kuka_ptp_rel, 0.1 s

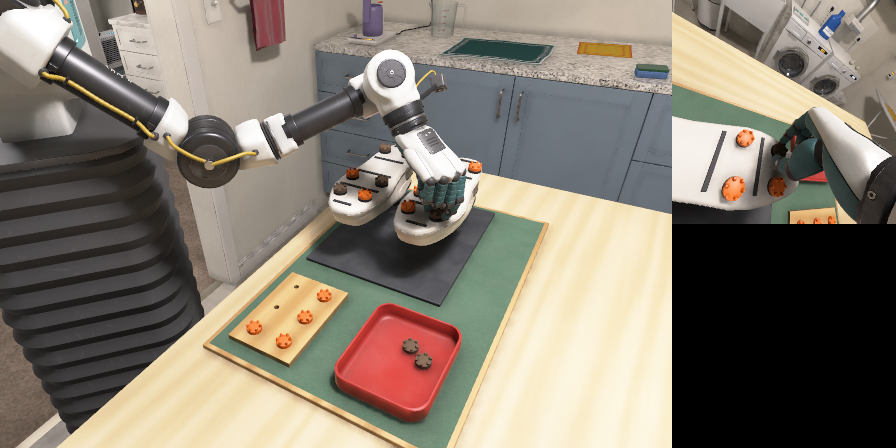R joints 40 2 69 -31 -91 59, 586 -337 1015, 0 1 -100, 41 -91 -1, 8, tips 16 31 124, 15 64 125, 7 43 68, -10 40 61, -21 40 55. Torso joints 453. Base. Camera 258 -942 1445, 21 80 -56, 96 -27 -4

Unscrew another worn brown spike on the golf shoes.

PTP_REL {A1 -2.17, A2 2.33, A3 4.44, A4 7.71, A5 2.47, A6 -11.00}
GRIP(0.0)
